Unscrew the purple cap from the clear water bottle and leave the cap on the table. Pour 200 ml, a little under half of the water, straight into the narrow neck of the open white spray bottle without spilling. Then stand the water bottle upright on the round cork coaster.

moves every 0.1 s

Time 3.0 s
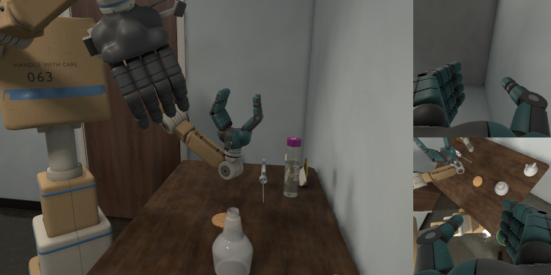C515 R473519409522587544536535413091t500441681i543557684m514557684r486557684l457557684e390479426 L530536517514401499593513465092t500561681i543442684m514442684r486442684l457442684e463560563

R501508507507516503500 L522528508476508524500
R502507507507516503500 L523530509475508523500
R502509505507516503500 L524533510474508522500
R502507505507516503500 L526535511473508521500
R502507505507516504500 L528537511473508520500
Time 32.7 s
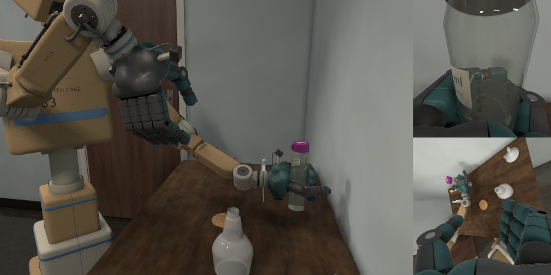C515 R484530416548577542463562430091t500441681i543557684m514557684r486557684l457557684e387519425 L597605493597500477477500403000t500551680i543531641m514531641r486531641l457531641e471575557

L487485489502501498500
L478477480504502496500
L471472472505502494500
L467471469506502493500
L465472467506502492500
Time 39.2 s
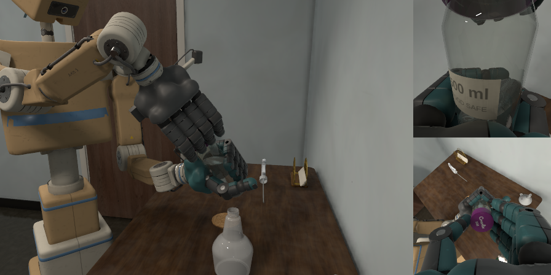C515 R494542422546577544558511419046t500461684i543533686m514533686r486533686l457532686e392517431 L526564431587471459481556420001t500559682i543532638m514532638r486532638l457532638e426591529

R497498502476460477500
R497498501476460477500
R497498501476461477500
R497498501477461478500
R497498501477461478500
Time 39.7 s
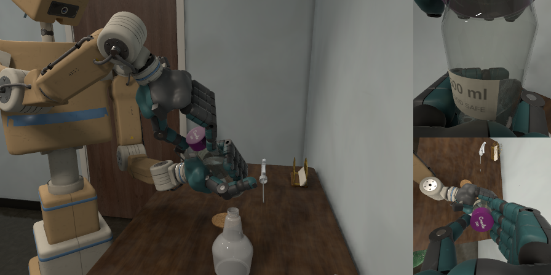C515 R494542422546577544588455488046t500461684i543533686m514533686r486533686l457532686e392517431 L526564431586472458479557420000t500554682i543532638m514532638r486532638l457532638e426591530

R497498501477461477500
R496498501477462478500
R496498500476461478500 L498498501
R497498500476461478500
R497498500477461478500
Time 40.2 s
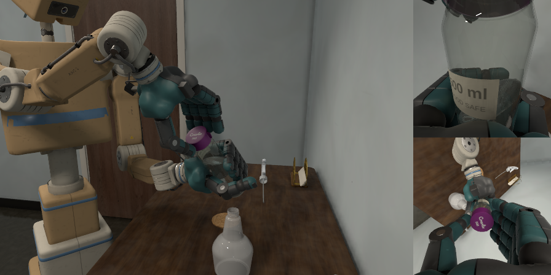C515 R493542422546577543541438567046t500461684i543533686m514533686r486533686l457532686e392517431 L526564431586473458479557420000t500554681i543532638m514532638r486532638l457532638e426591530

R497498500477462478500
R496498500476462478500
R496498500476462478500
R497498500476462478500
R497498500476462478500
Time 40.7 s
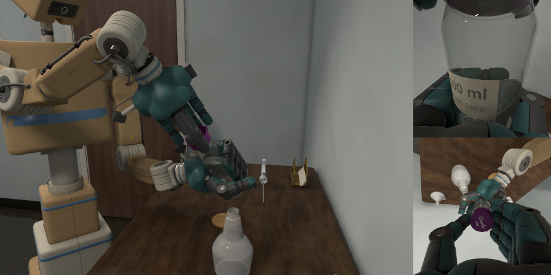C515 R493542422546577544459475588046t500461684i543533686m514533686r486533686l457532686e392517431 L526564431586472458479557420000t500554681i543532638m514532638r486532638l457532638e426591530

R497498500476462478500
R497498500478464479500
R498498500486478486500
hold
hold
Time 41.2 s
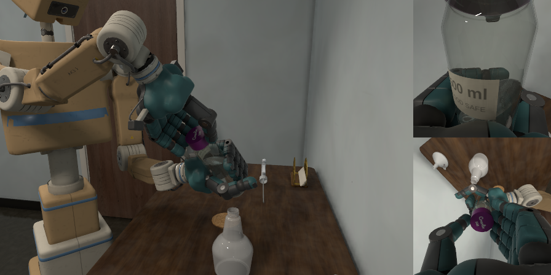C515 R493542422546577544419515557046t500461684i543533686m514533686r486533686l457532686e392517431 L526564431586472458479557421000t500554681i543532638m514532638r486532638l457532638e426591530

hold
Rt500508499i500496499m500497499r500497499l500496499
Rt500501500i500501500m500501500r500501500l500501500
Rt500499500
R497498501500502500500t500498500i500501500m500501500r500501500l500501500
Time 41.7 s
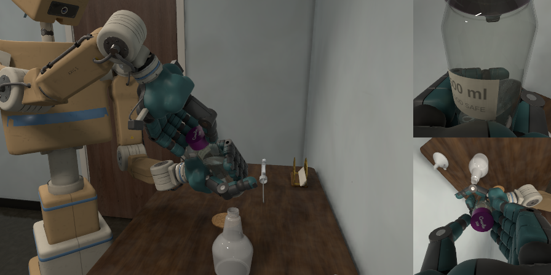C515 R493542422546578543420515558048t500460685i543534686m514534686r486534686l457534686e392517431 L526564431586472457479557421000t500554681i543532638m514532638r486532638l457532638e426591530

Rt500497500i500502500m500502500r500502500l500502500
Ri500503500m500503500r500503500l500503500
Rt500495498i500505499m500506499r500506499l500505499
R497499501501502501500t500494497i500508499m500510498r500510498l500508499
R497499501505509505500t500491496i500512498m500513498r500515497l500512498
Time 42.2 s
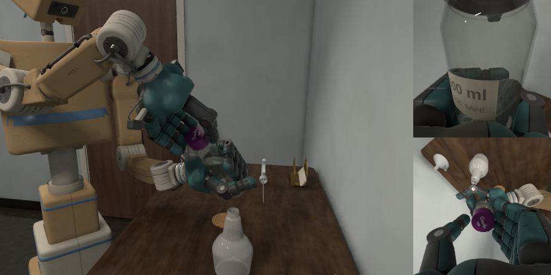C515 R493542422546578543421515559056t500457684i543539685m514539685r486539685l457539685e392517431 L526564431586472457479557421000t500554681i543532638m514532638r486532638l457532638e426591531

R497498502510518510500t500489497i500512499m500513499r500514498l500512499
R497498502517528516500t500492498i500507499m500507499r500507499l500507499
R497498502521536520500i500502500m500502500l500502500
R496498501523540522500t500498499
R496498502523540523500r500499500
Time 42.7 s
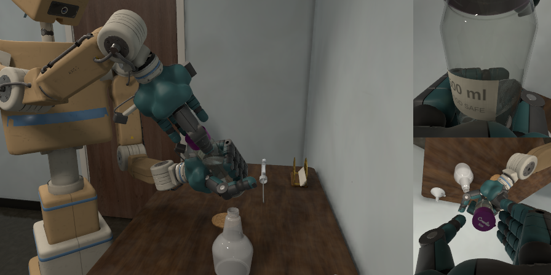C515 R493542422546578543468470590078t500447681i543551684m514551684r486551684l457551684e392517431 L526564431586472457478557421000t500554681i543532638m514532638r486532638l457532638e426591531

R497498502523540523500
R497498502523540523500
R496499502523539523500
R496498501523539522500
R496498501523540522500
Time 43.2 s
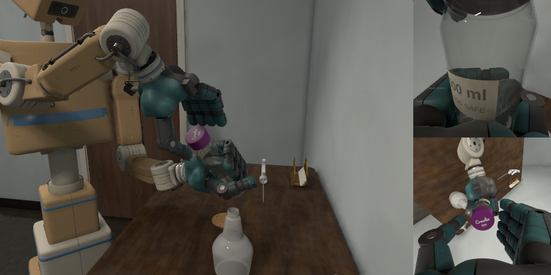C515 R494542422544579543545439565078t500446680i543550684m514550684r486550684l457550684e393514431 L526564431586472457478557421000t500554681i543532638m514532638r486532638l457532638e426591531

R496499502523540523500
R496498502523540523500
R496498502523540522500
R496498502523540522500
R496499502523539522500
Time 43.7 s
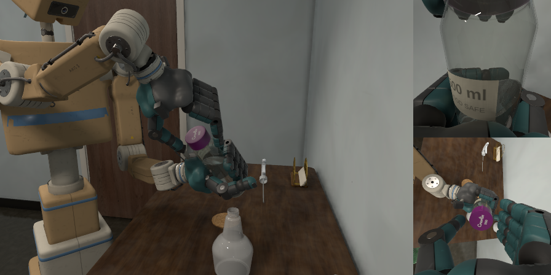C515 R493542422544578544590464474078t500446680i543550684m514550684r486550684l457550684e393514431 L526564431586472457478557421000t500554681i543532638m514532638r486532638l457532638e426591531

R496498502523540522500
R496498502523540522500
R496499502523539522500
R496499502524540522500
R496498502524540523500
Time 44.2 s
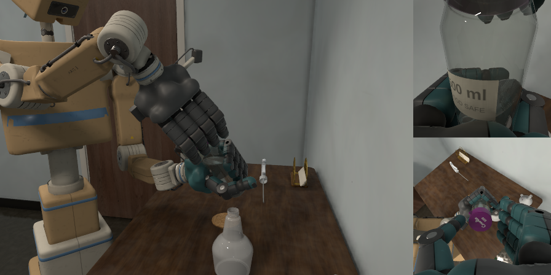C515 R493542422545577545553517417078t500446680i543550684m514550684r486550684l457550684e392516430 L526564431586472457478557421000t500554681i543532638m514532638r486532638l457532638e426591531

R497498502523539523500
R497498502523540522500
R496498502523540522500
R496498502523540523500
R497498502521537521500
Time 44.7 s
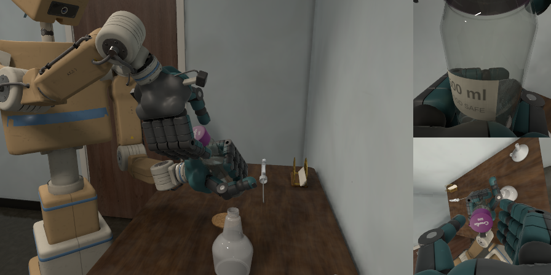C515 R493542422546577544461563433078t500446680i543550684m514550684r486550684l457550684e392517430 L526564431586472457478557421000t500554681i543532638m514532638r486532638l457532638e426591531

R497499502513522512500
R497499502505507504500
hold
hold
R496499501499500500500t500503500i500497500m500497500r500497500l500497500
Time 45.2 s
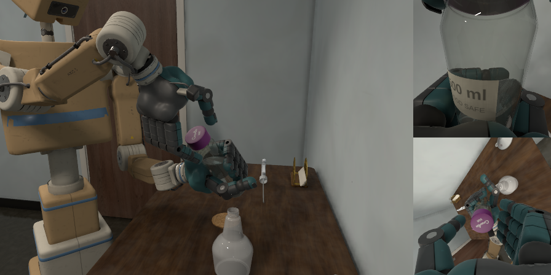C515 R494542422546577544441564451078t500446680i543550684m514550684r486550684l457550684e392517430 L526564431586472457478557421000t500554681i543532638m514532638r486532638l457532638e426591531

R495499501498500500500t500505500i500495500m500495500r500495500l500495500
Ri500495500m500495500r500495500l500495500
R496498503499499499500t500505500i500495500m500495500r500495500l500495500
Rt500505500i500495500m500495500r500495500l500495500
R497499502499500500500t500505500i500495500m500495500r500495500l500495500
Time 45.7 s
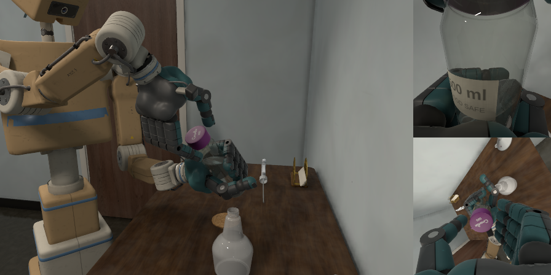C515 R493542422546577543442563449067t500451680i543544684m514544684r486544684l457544684e392519431 L526564431586472457478557421000t500554681i543532638m514532638r486532638l457532638e426591531

R497498501499500500500t500505500i500495500m500495500r500495500l500495500
Rt500505500i500494500m500494500r500494500l500494500
R497498501500499499500t500505500i500494500m500494500r500494500l500494500
Rt500505500i500494500m500494500r500494500l500494500
Rt500505500i500494500m500494500r500494500l500494500
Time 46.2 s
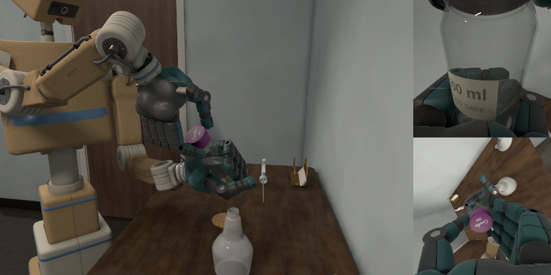C515 R493542422546577543443563448053t500457680i543536684m514536684r486536684l457536684e392518431 L526564431586472457478557421000t500554681i543532638m514532638r486532638l457532638e426591531

R497498502498498499500t500501500i500494500m500494500r500494500l500494500
R497498502494491495500i500494500m500494500r500499500l500494500
R497498502490483490500i500494500m500494500l500494500
R497498502484473484500i500493499m500493499l500493499
R496498502479464480500
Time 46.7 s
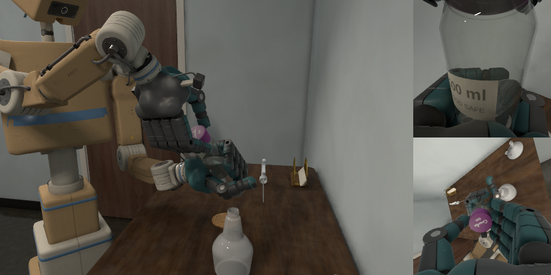C515 R493542422547578542461561431049t500457681i543531684m514531684r486531684l457531684e392519431 L526564431586472457478557420000t500554681i543532638m514532638r486532638l457532638e426591531

R496498502477461478500t500501499i500493499m500493499l500493499
R497498501477461478500
R497499501477461478500t500501500
R496498501477460478500t500501500i500494500m500494500l500494500
R496498501477460478500t500501500
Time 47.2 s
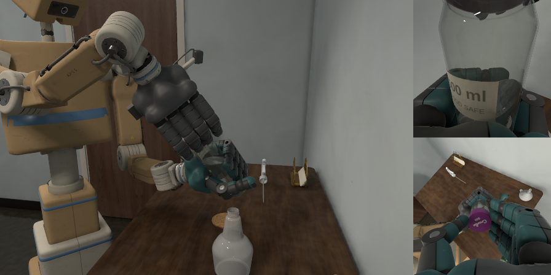C515 R493542422547577543550517415049t500454680i543529684m514529684r486529684l457529684e392519431 L526564431586472457478557421000t500554682i543532638m514532638r486532638l457532638e426591531

R496498501477461478500t500501500i500494500m500499500l500494500
R496499501476461478500i500493499m500499499l500493499
R496499501476461478500
R495499501477461478500
R495499501477461478500t500501500
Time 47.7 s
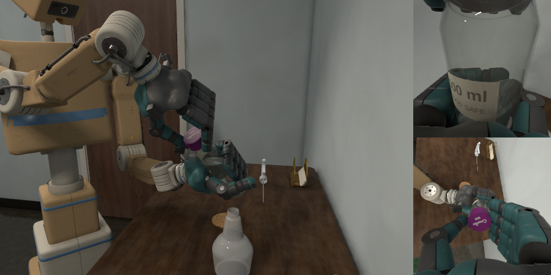C515 R493542422547577543588464469049t500454681i543528684m514528684r486528684l457528684e392519430 L526564431585471457479557421000t500554682i543532638m514532638r486532638l457532638e426591531

R496499500477461478500
R496499500477461479500
R496499500476461479500i500498499m500498499r500498499l500498499
R495499500476461478500t500509498i500495498m500495498r500495498l500495498
R495499500477461478500t500517497i500492498m500492498r500492498l500492498
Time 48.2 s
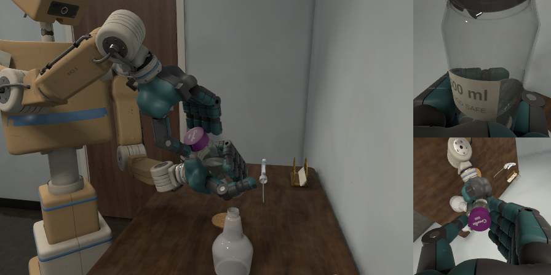C515 R493541422546577544549437560048t500454681i543528684m514528684r486528684l457528684e392518430 L526565431586472457480558421000t500554682i543532638m514532638r486532638l457532638e426591530

R496499499477461478500t500523495i500489497m500489497r500490497l500489497
R496499499476462478500t500521495r500490497
R496499499476462478500r500489497
R496499499476461478500
R497498499477463479500
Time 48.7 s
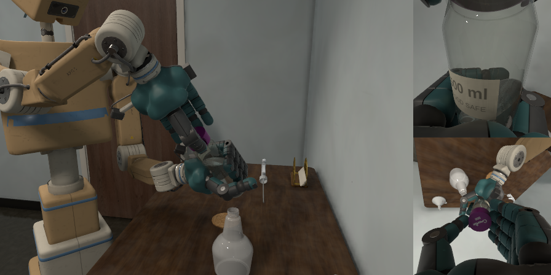C515 R492542422546577544466469589046t500456680i543528684m514528684r486528684l457527684e392518430 L526565431586472458480558421000t500554682i543532638m514532638r486532638l457532638e426591530

R497498499481470483500
R497498499486479487500
R496496498492489493500
R495495497
R495495498
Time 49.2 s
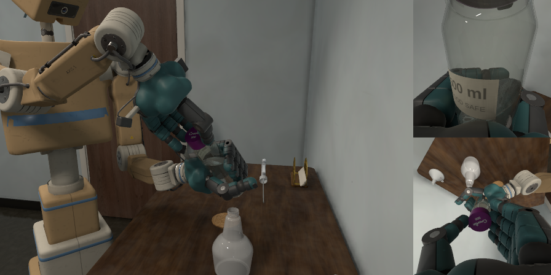C515 R492541422546578543434497575046t500456680i543528684m514528684r486528684l457528684e392517430 L526564431587473458479557421000t500554682i543532638m514532638r486532638l457532638e426591530

hold
hold
hold
R495494497
R493490495
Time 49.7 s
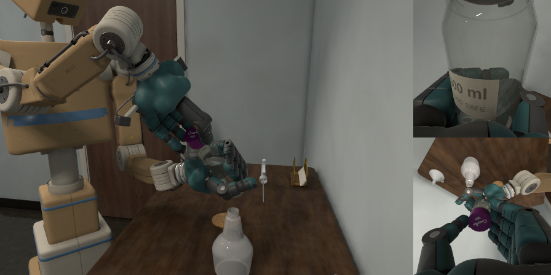C515 R491540421546578543434497575046t500456680i543528684m514528684r486528684l457527684e392517430 L526565431587473458479557421000t500554682i543532638m514532638r486532638l457532638e426591530

R492489495
R492489495
R491489496
R490491496 L499497501
R485498491501502502500 L502498503501500500500
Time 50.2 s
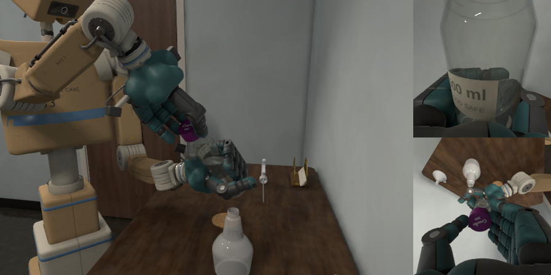C515 R488535418546578543434497575046t500456680i543527684m514527684r486527684l457527684e390516427 L526564431586472457479557421000t500554682i543532638m514532638r486532638l457532638e426591531

R479506486501504505500 L506498506503500500500
R472517482502506508500 L511499510504499501500
R469525480503508510500 L514500513505498501500
R471533483503509511500 L516502515506498501500
R476538488502510511500 L517503517507497501500
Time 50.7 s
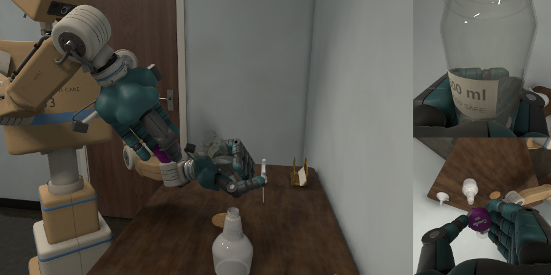C515 R475546408539583541446485583046t500456680i543527684m514527684r486527684l457527684e384525423 L533566437587475457480563425000t500554682i543532638m514532638r486532638l457532638e433591536

R480542493502510512500 L517507517508497502500
R483544497502510512500 L515511516509497502500
R484544500502510511500 L512515515509497502500
R484544503501510511500 L510517514509498503500
R483544505501510511500 L509518513509498503500
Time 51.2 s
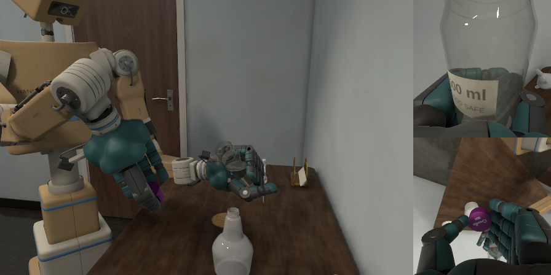C515 R467569406530588538466473590046t500456680i543527684m514527684r486527684l457527684e381538427 L541573444589483458482572433000t500554682i543532638m514532638r486532638l457532638e439591543

R483544506501510511500 L508519512509498503500
R483544507501510511500 L506520511509498503500
R483544507500510511500 L506520511509498503500
R484544507500511511500 L505519510508498503500
R484543507499511510500 L504517509508499503500
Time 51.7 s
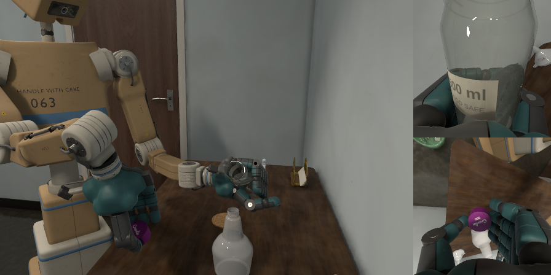C515 R459595409518592535491466594046t500456680i543527684m514527684r486527684l457527684e379549434 L546585450591493459482582445000t500554682i543532638m514532638r486532638l457532638e441591548

R486543507499511510500 L503513507507499503500
R489543507499511510500 L502510506505499502500
R491539505498510509500 L502507504504499502500
R494533503498509507500 L501504503503500502500
R496524502498505504500 L499500501
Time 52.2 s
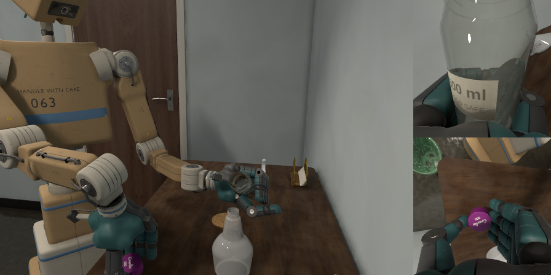C515 R453621412506595531518468593046t500456680i543527684m514527684r486527684l457527684e380553438 L549592454592499460480586453000t500554682i543532638m514532638r486532638l457532638e442590550

R497515501
R498508501 L498497500501499501500
R497505501
hold
L499498500
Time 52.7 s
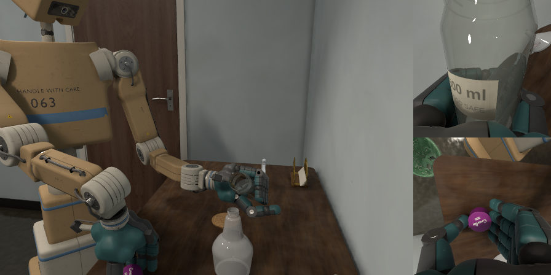C515 R453627412506595530519470593046t500456680i543527684m514527684r486527684l457527684e380552438 L548592454592500461480586454000t500554682i543532638m514532638r486532638l457532638e441590549

hold
hold
Rt500515497i500493498m500492498r500492498l500493498
R497498502500501500500t500505499i500497499m500497499r500497499l500498499
Rt500499500i500501500m500501500r500501500l500501500
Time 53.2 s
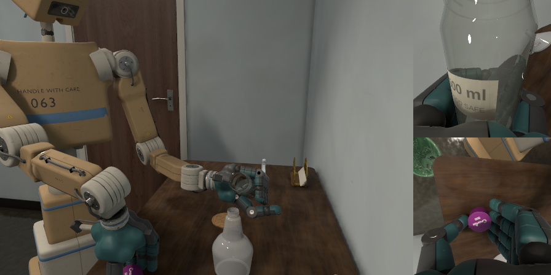C515 R453627412506595530520470593046t500455680i543527684m514527684r486527684l457527684e380552439 L549593454592500461480586454000t500554682i543532638m514532638r486532638l457532638e442590549

Rt500499500i500502500m500502500r500502500l500502500
Rt500499500i500502500m500502500r500502500l500502500
R497498501501501500500t500498500i500502500m500502500r500502500l500502500
Rt500494500i500506500m500507500r500507500l500506500
R497497501500501500500t500486501i500517500m500513500r500513500l500517500 L498497499502500500500
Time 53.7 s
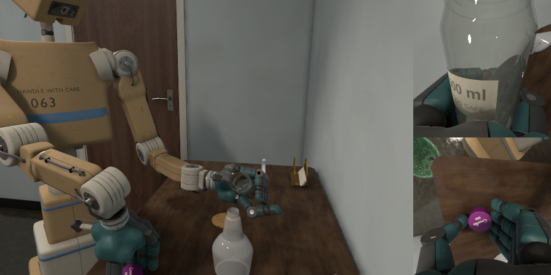C515 R453627412506595530521469593052t500454680i543532684m514532684r486532684l457532684e380551438 L549593454592500461480586454000t500554682i543532638m514532638r486532638l457532638e442590549

R497490500t500478500i500519500m500521499r500521499l500519500 L498497498503500500500
R496483498500500499500t500471500i500521500m500522500r500522500l500521500 L497497498504500500500
R496477497500499497500t500476499i500521499m500522499r500522499l500521499 L497497498504500499500
R496476497501498494500t500485500i500517500m500517500r500517500l500517500 L497497498503500499500
R495478497501497489500t500495500 L498497498503500500500
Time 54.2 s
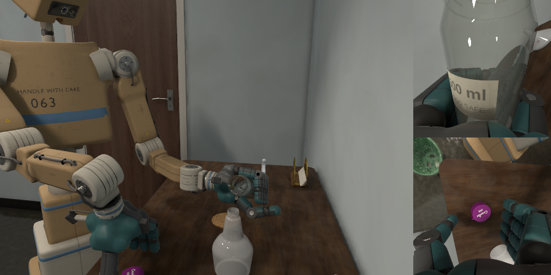C515 R453618410510595530519469593110t500426680i543561684m514561684r486561684l457561684e377555439 L548592453592500461482589458000t500554682i543532638m514532638r486532638l457532638e441590548

R495480497501496485500t500501500 L498497498504500500500
R494484498502495484500t500504500 L498497498504500499500
R494487498502495484500t500505500 L498497498503500499500
R494490499502495483500t500505501 L498498498504500500500
R493491499501495483500t500504501 L498498498504500500500
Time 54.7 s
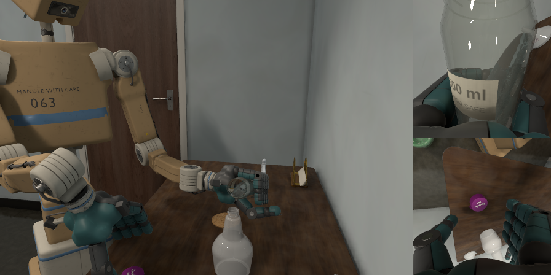C515 R451610408535588533501464593112t500428680i543566684m514566684r486566684l457566684e365567440 L548592451592500461485592464000t500554682i543532638m514532638r486532638l457532638e441590547

R492492499501495483500t500503500 L497497498503500500500
R491493498502495483500 L497497498503500500500
R490495498502495483500 L498497498504500500500
R490497498502496483500 L498498498504500499500
R490497498502496485500 L498497498503499499500
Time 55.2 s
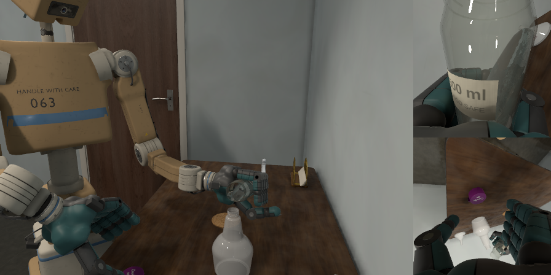C515 R447608407557572539482465592109t500431680i543566684m514566684r486566684l457566684e352575440 L547592450592500461487594469000t500554682i543532638m514532638r486532638l457532638e441590546

R490498499501496487500 L498497498503499500500
R491498499501497490500
R493499499501498493500 L498498500
R496498499500499496500 L498498500501500500500
R498499501500500498500
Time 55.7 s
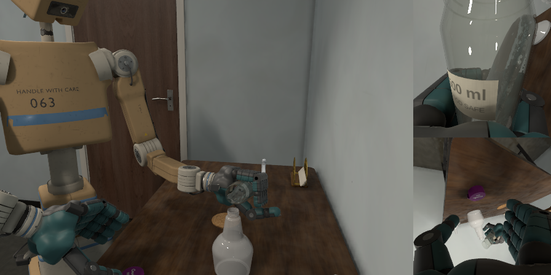C515 R444607406566562543472468590109t500431680i543566684m514566684r486566684l457566684e345578440 L547592449592500462488595471000t500554682i543532638m514532638r486532638l457532638e440591544

L499497500
hold
hold
hold
R499498500
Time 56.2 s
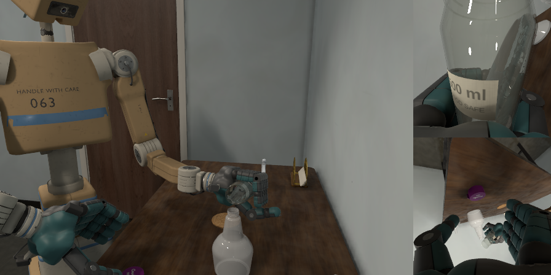C515 R444607406567561543471468590109t500431680i543566684m514566684r486566684l457566684e344578440 L547592449592500462489595472000t500554682i543532638m514532638r486532638l457532638e440590544

R500498500
hold
hold
hold
L499499501502500501500
